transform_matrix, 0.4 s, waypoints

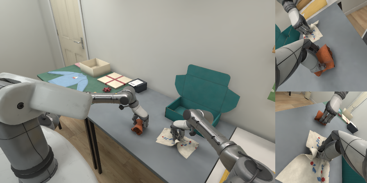R 684 7 17, 0 -1 -100, -4 100 -1, 0, tips 16 37 135, 25 51 135, 9 52 136, -11 51 132. L 603 227 22, -4 12 -99, -33 94 13, 21, tips 15 -30 134, 25 -70 135, 6 -65 136, -12 -62 132. Base. Camera 48 -272 724, 63 58 -51, 68 -73 1
right matrix: -0.999 -0.037 0.001 0.684 -0.037 0.999 -0.008 0.007 -0.001 -0.008 -1.000 0.017; gripper: 0.000; thumb: 0.016 0.037 0.135; index: 0.025 0.051 0.135; middle: 0.009 0.052 0.136; ring: -0.011 0.051 0.132
left matrix: -0.944 -0.327 -0.045 0.603 -0.330 0.936 0.124 0.227 0.002 0.132 -0.991 0.022; gripper: 0.021; thumb: 0.015 -0.030 0.134; index: 0.025 -0.070 0.135; middle: 0.006 -0.065 0.136; ring: -0.012 -0.062 0.132
base: 0.000 0.000 0.000

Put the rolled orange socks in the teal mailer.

right matrix: -0.999 -0.036 -0.002 0.684 -0.036 0.999 -0.008 0.003 0.003 -0.008 -1.000 0.038; thumb: 0.021 0.074 0.119; index: 0.019 0.033 0.126; middle: 0.006 0.041 0.130; ring: -0.011 0.052 0.132
left matrix: -0.944 -0.326 -0.046 0.605 -0.329 0.936 0.123 0.227 0.003 0.131 -0.991 0.039; gripper: 0.018; thumb: 0.015 -0.032 0.134; middle: 0.006 -0.063 0.135; ring: -0.011 -0.062 0.132
